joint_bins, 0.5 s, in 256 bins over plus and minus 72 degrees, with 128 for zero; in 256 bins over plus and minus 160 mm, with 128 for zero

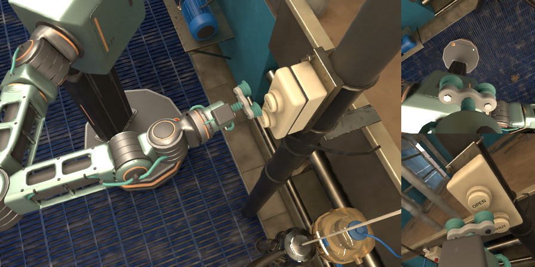R joints 123 65 69 116 0 -5 -50, 579 -175 1391, 59 80 1, 74 -54 -40, 40. L joints 162 1 56 74 -68 -107 121, 316 -29 1510, 0 0 -100, 0 -100 0, 40. Torso joints 785. Camera 622 -525 2011, -16 35 -92, 91 42 1

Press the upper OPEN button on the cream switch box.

128 117 129 119 128 129 132 255 128 128 128 128 128 128 128 255 128
